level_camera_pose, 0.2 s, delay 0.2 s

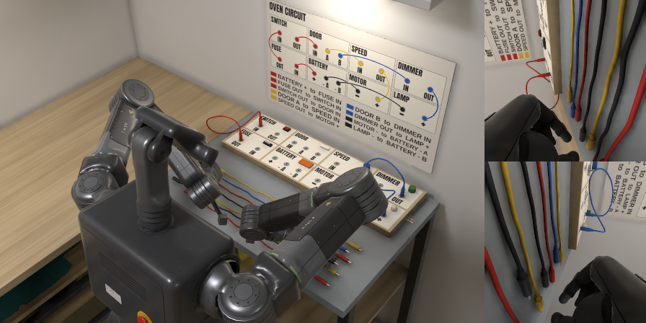R 166 1144 940, 62 57 -54, 67 -3 74, 5, tips 16 33 125, 16 61 126, 7 43 74, -10 40 66, -22 39 60. L -185 1145 1257, -60 57 56, -67 2 -74, 5, tips 15 -33 125, 15 -61 126, 7 -43 74, -10 -40 66, -21 -39 59. Base. Camera 1186, -3 65 76, 100 5 0
R541786485562557446567497574005t500500500i500500500m500500500r500500500l500500500 L454786564440557556433502426005t500500500i500500500m500500500r500500500l500500500 B500500500

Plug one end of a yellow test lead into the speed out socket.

R541793485562557446567498574004r500499500 L454793564441557556433503426004t500501500i499499500r500499499
